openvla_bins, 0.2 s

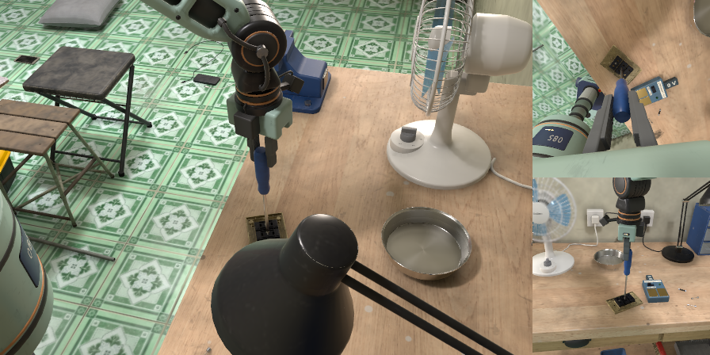R -4 -20 877, 6 73 69, 85 33 -42, 19. Camera 775, -5 -72 -69

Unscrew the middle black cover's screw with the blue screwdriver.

127 128 129 126 82 85 0
